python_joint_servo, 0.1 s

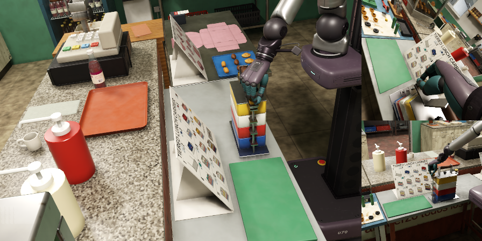R joints -38 16 -3 115 10 11 -10, 436 295 251, 0 1 -100, 80 60 1, 0, tips 22 49 119, 16 54 125, 7 45 63, -10 43 56, -22 41 51. Torso joints 757. Base. Camera 688 1254 872, 1 -83 -56, -99 7 -13
arm.servo_j([-0.667, 0.282, -0.051, 2.011, 0.171, 0.195, -0.173])
arm.gripper.move(0.000)
arm.move_thumb(0.022, 0.049, 0.119)
arm.move_index(0.016, 0.054, 0.125)
arm.move_middle(0.007, 0.045, 0.063)
arm.move_ring(-0.010, 0.043, 0.056)
arm.move_little(-0.022, 0.041, 0.051)
torso.move(0.757)
base.move(0.000, 0.000, 0.000)

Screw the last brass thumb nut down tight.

arm.servo_j([-0.620, 0.281, -0.011, 2.013, 0.189, 0.197, -0.215])
arm.move_thumb(0.018, 0.062, 0.113)
arm.move_index(0.022, 0.030, 0.112)
arm.move_ring(-0.010, 0.044, 0.055)
arm.move_little(-0.021, 0.041, 0.051)
